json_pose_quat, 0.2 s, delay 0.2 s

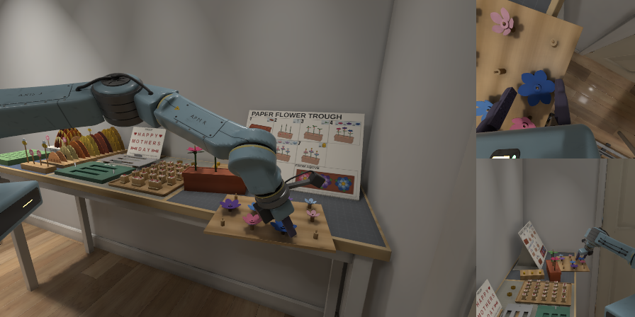R 782 -211 818, 47 -2 -88, -2 -100 1, 66. Camera 538 -556 1084, 33 91 -26, 94 -34 2
{"arm": {"position": [0.782, -0.211, 0.818], "rotation": [0.007, 0.970, -0.007, 0.242], "gripper": 0.066}}

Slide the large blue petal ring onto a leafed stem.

{"arm": {"gripper": 0.058}}
